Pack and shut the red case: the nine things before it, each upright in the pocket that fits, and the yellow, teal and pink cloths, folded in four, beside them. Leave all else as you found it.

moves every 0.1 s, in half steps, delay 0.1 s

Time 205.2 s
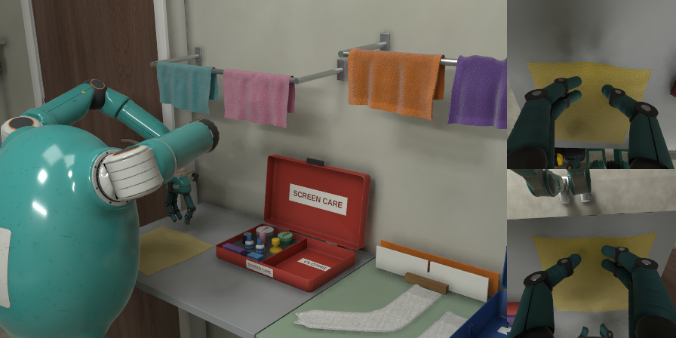C518 R399691691500600500426500567029t500476645i512522647m488522647e462606662 L435691731500600500574500433029t500524646i512478647m488477647e374591739

R499528507500502500500 L499528503499502498500
R499536507499502498500i500502500m500502500 L500534504t500502500i500498500m500498500
R501540506497502499500 L501538506499502498500
R501540506t500499500i500502500m500502500 L503538505t500501500i500498500
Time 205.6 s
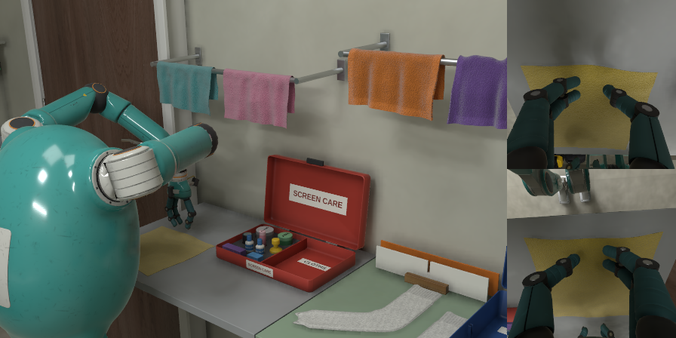C518 R399696692500600500426500568033t500474645i512524647m488524647e461610663 L435695731501600500574499432033t500526646i512476647m488476647e375595739

R501530506500502500500 L502530504
R500522504 L501520502
R499512503 L500510500499502498500
hold
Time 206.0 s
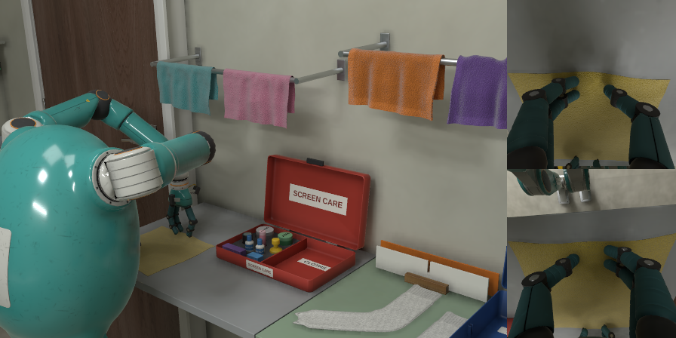C518 R399703693501600499427501568035t500473645i512526647m488526647e459615663 L436703732501600499573499432035t500527646i512474647m488475647e376599739

L501500502500500500500
hold
L500500500
hold
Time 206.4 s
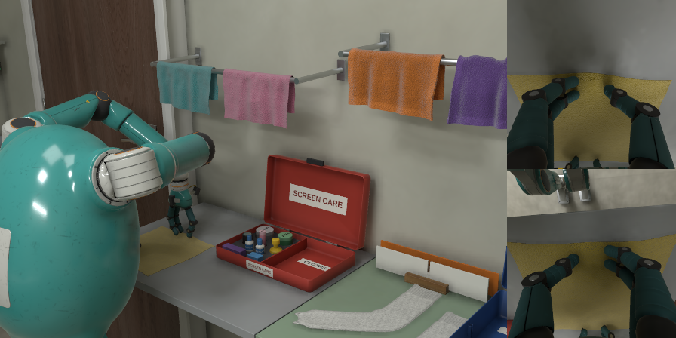C518 R399704693501600499427501568036t500473645i512526647m488526647e459616663 L436703732502600499573498431035t500527646i512474647m488475647e376600739

R500502500 L500502500
R500504500 L500504500
R500504500 L500506500
R500504500 L500506500
R500506500 L500506500
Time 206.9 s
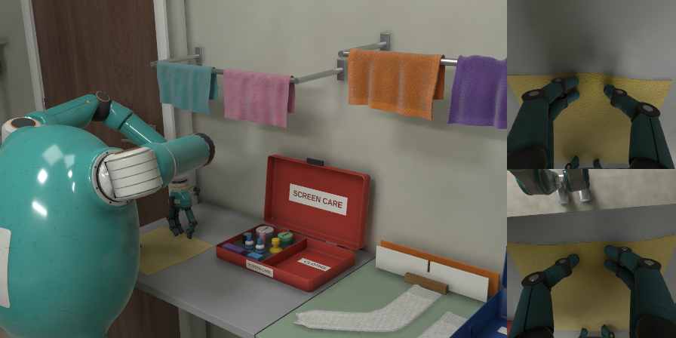C518 R399705693501600499427501569036t500473645i512526647m488526647e459616663 L436704732502600499573498431035t500527646i512474647m488475647e376600739

R500506500 L500506500m500499500
Lm500499500
R502506499 L500506500m500499500
hold
Lm500499500
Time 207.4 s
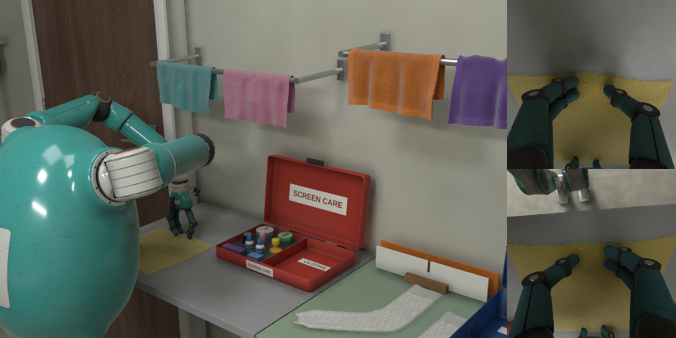C518 R399705693500600499427501569035t500473645i512525646m488526646e459616663 L436705732501600499573499432035t500527646i512474646m488475646e377601739

hold
Ri500501501 Lm500498500
Lt500499499m500499500
Rt500505499i500496499m500496499 Lt500495499i500503500m500502500
Rt500511497i500492498m500491498 Lt500491497i500506499m500506499
R502504499t500515495i500489497m500488497 Lt500487496i500509498m500509498
Rt500514495i500489497m500488497 L500502500t500487496i500510498m500510498
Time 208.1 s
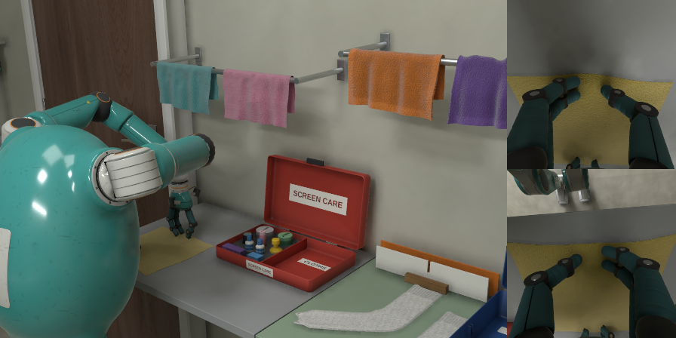C518 R399705693500600499427501569027t500478644i512522645m488522645e459616663 L436705732501600499573499432029t500522645i512476646m488476646e377601739

R500502500t500508498i500492499 L500502500i500508498m500508498
R500502500t500501501i500497500m500498500 L500502500t500497500i500504500m500504500
R500504500t500497503i500501502m500501502 Lt500501502i500501501m500501501
R500506500t500496503m500502502 L500504500t500513505i500492503m500492503
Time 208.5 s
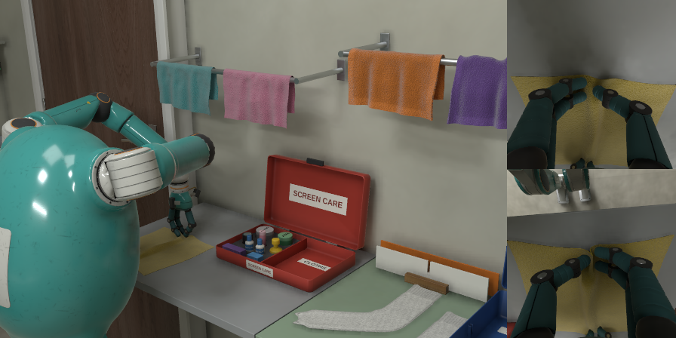C518 R399706693501600499427501569006t500489641i512512643m488512643e459617663 L436705732501600499573498431008t500511641i512485644m488486644e377601739

R500500500t500496502i500503502m500503502 L500500500i500491503
Rt500497502m500502502 Lt500510502i500490503m500491502
Ri500502501 Lt500507501i500491502m500493502
Rt500499501i500501501 Lt500503500i500492502m500494501
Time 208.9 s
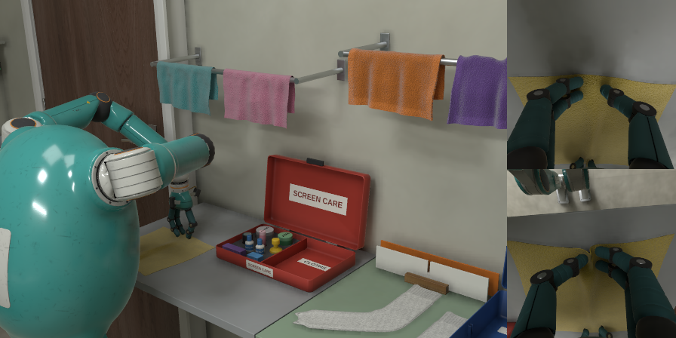C518 R399706693501600499427501568009t500486643i512513644m488513645e459617663 L436705732502600499573498431025t500522645i512480646m488480646e377601739

Rt500500501 Lm500495501
Li500494501
Rt500499501i500501501 Lt500499500i500495501m500497501
Rt500504499i500497500m500497500 Lt500495500i500503500m500504500
Rt500511495i500491497m500491497 Li500505500
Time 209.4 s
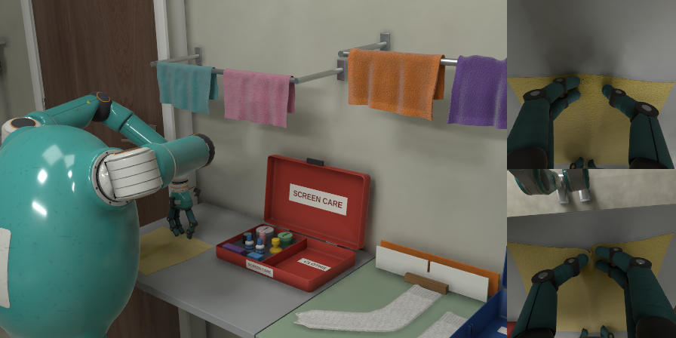C518 R399705693501600499427501569009t500487644i512513645m488513645e459617663 L436705732502600499573498431031t500524645i512476647m488476647e377601739

Rt500518491i500486494m500486494 Lt500495500m500505500
Rt500515493i500487495m500487495 Lt500495500i500505500m500505500
Lt500495500i500504500m500504500
R500502500 Lt500495500i500504500m500504500
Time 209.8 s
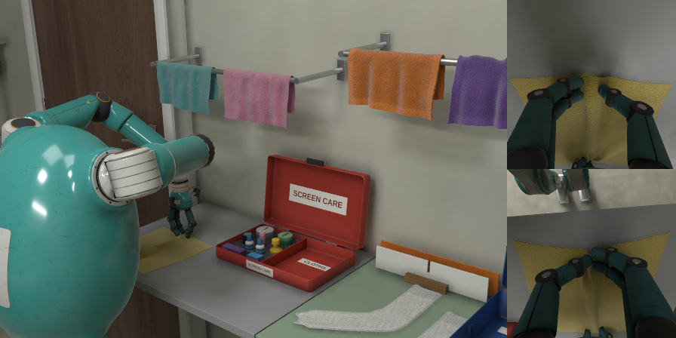C518 R399706693501600499427501568000t500494641i512507643m488508644e459617663 L436705732501600499573498431019t500517646i512481646m488482646e377601739

Rt500513494i500490496m500488495 Lt500495500i500504500m500504500
R500504500 Lt500495500i500504501m500504501
Lt500495500i500504501m500504501
Ri500489496 Lt500495500i500504500m500504500
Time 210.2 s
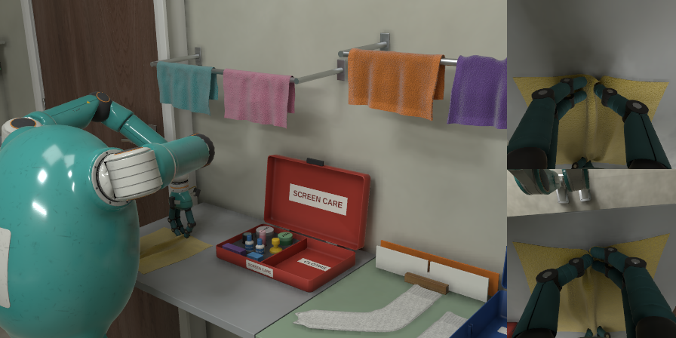C518 R399706693501600499427501568000t500494642i512507644m488508644e459617663 L436705732502600499573498431009t500512646i512486647m488486647e377601739

Rt500514493 Lt500495500i500505500m500505500
Rm500487495 Lt500495500i500505500m500505500
Ri500489495 Lt500495500i500505500m500505500
Lt500494500i500505500m500506500
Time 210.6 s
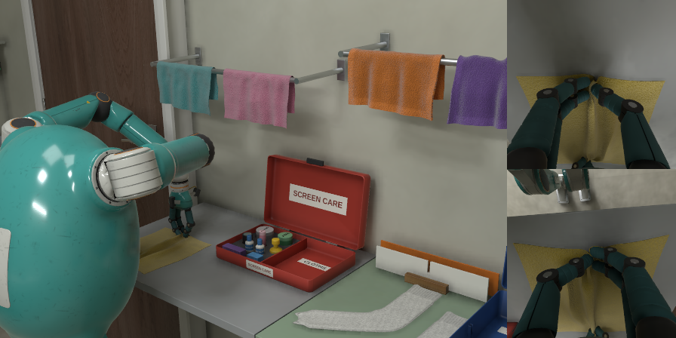C518 R399706693501600499427501568000t500494642i512506644m488508645e459617663 L436705732502600499573498431000t500508646i512490647m488490647e376601739

Lt500498499i500506500m500506500
Lt500496498i500502499m500502499
R500504500 L500506500t500487494i500509496m500509496
L500504500t500479489i500515493m500515493
Lt500474485i500520490m500520490
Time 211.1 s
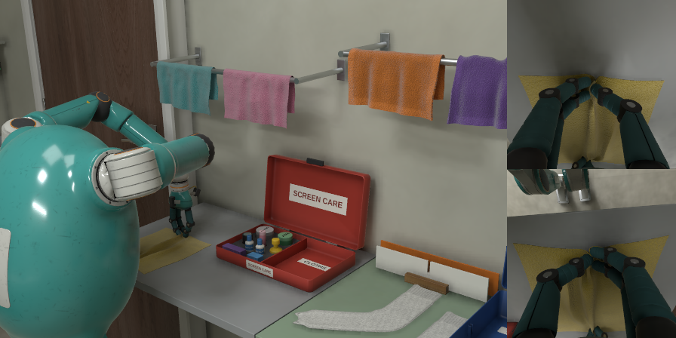C518 R399706693501600499427501568000t500494642i512506644m488507645e459617663 L436704732502600499573498431000t500507647i512491647m488492647e376601739

R502502499
Li500518491
R500504500
hold
Rm500487494
hold
L498506501
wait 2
R500500500 L499502503
R500496500 L499496503501500502500
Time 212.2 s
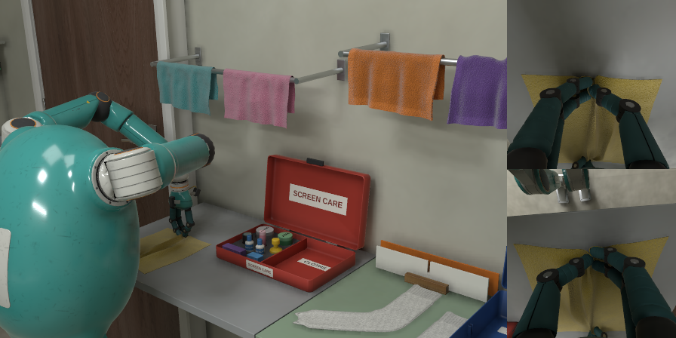C518 R399706693501600499427501568000t500494642i512506644m488507645e459617663 L436704732502600499573498431000t500504646i512493647m488493647e376601739

R498486501501500502500 L499488503
R496476502 L497478504501500502500
R494470505 L496470504501500502500
R492466506 L492468506
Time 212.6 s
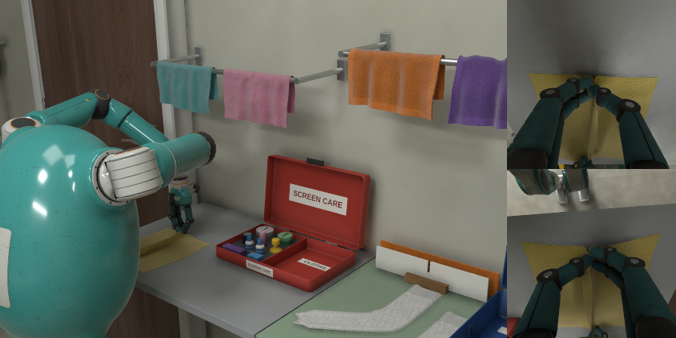C518 R399702694500600500427500568000t500494642i512506644m488507645e460615663 L436701733500600500573499431000t500504646i512493647m488493647e376599740

R490466507 L489468510
R489468510 L489468510
R488468511 L488468511
R488468511 L490468512
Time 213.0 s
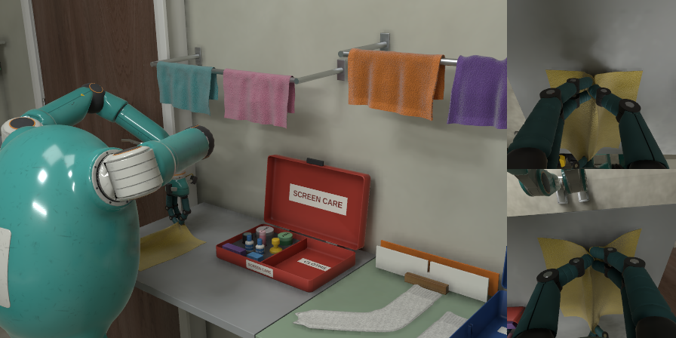C518 R397694696500600500427500569000t500494642i512506644m488507645e459611663 L433694735500600500573500431000t500504646i512493647m488493647e372594740

R488468508 L490468512
R488468508 L489470510501500502500
R489468510 L488468511
R489468510 L488468511
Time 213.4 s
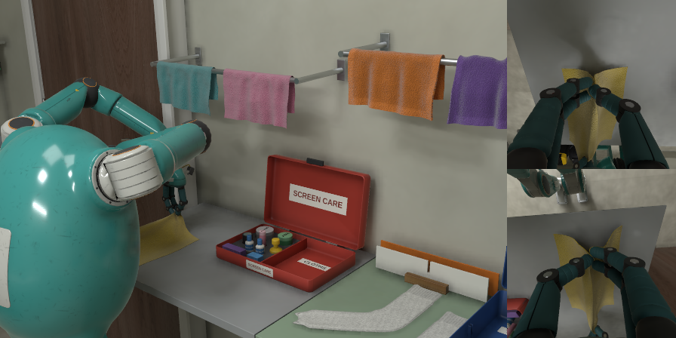C518 R394687698500600500427500568000t500494642i512506644m488507645e457608664 L431687737500600500573500431000t500504646i512493647m488493647e368590741

R489468510e490476503 L488468513
R488468511 L489468510
R489468510 L489468510
R488470508 L488470511
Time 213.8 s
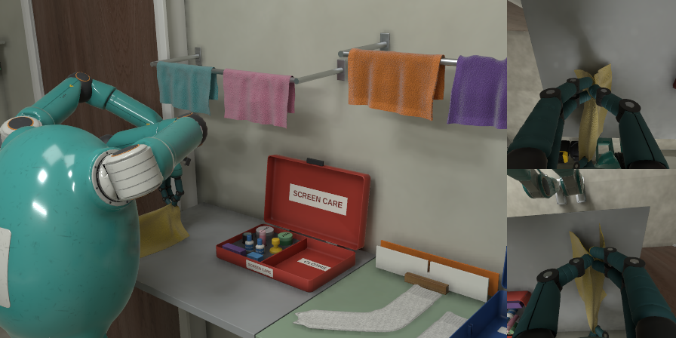C518 R392680700500600500427500568000t500494642i512506644m488507645e455603665 L428679739500600500573500431000t500504646i512493647m488493647e364586741

R489470510 L490472512e484480499
R491474509 L491476509e487482497
R496484504 L494482505500500500500
R496488502 L497488504
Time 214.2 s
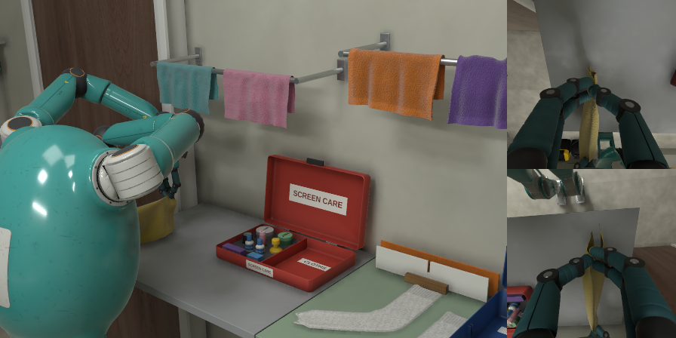C518 R390674702500600500427500569000t500494642i512506644m488507645e453600665 L426673741500600500573500431000t500504646i512493647m488493647e360582741

L498498501
hold
hold
hold
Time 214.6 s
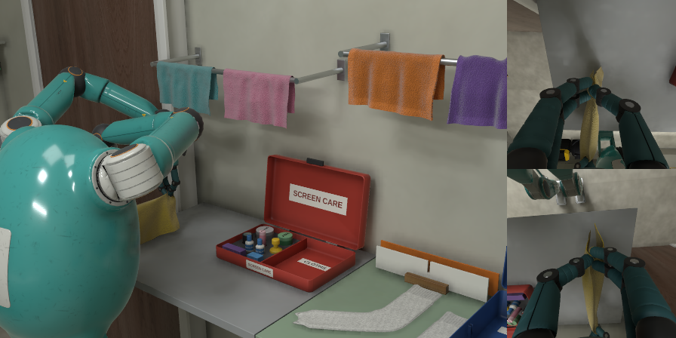C518 R389673702500600500427500569000t500494642i512506644m488507645e452599665 L426672742500600500573500431000t500504646i512493647m488493647e359581741

hold
hold
hold
hold
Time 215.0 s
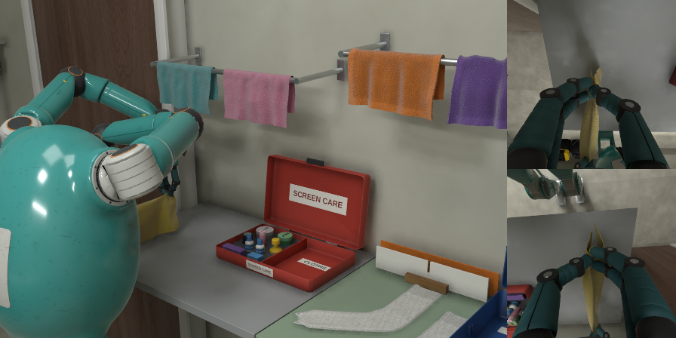C518 R389673702500600500427500568000t500494642i512506644m488507645e452599665 L426672742500600500573500431000t500504646i512493647m488493647e359581741

hold
hold
hold
hold
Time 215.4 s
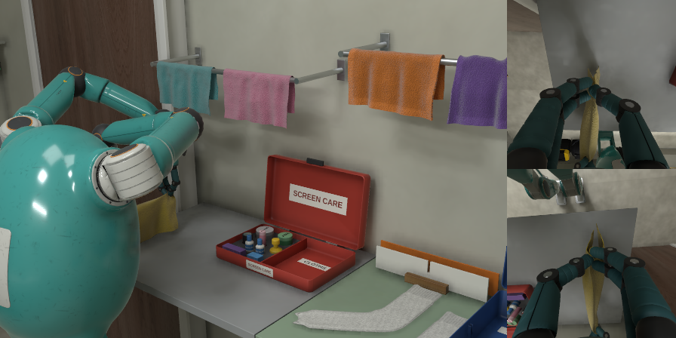C518 R390673702500600500427500569000t500494642i512506644m488507645e452599665 L426672742500600500573500431000t500504646i512493647m488493647e359581741

R502502499 L502502499
R505504497 L504506496
R510508493 L510510493
R512512489 L514512488
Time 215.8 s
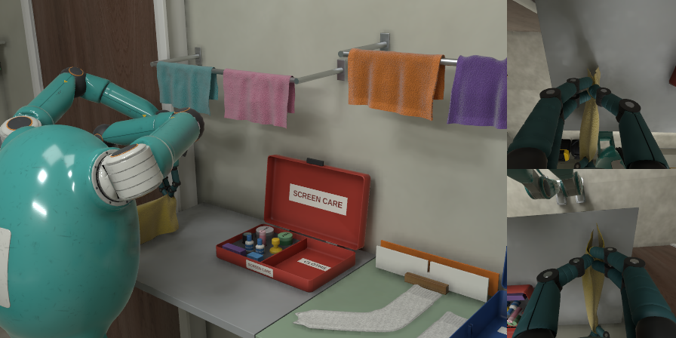C518 R390674702500600500427500568000t500494642i512506644m488507645e453600665 L426673741500600500573500431000t500504646i512493647m488493647e359581741

R515516486 L517514485
R517518485 L516516483
R519518484 L518518482
R519518484 L519518484
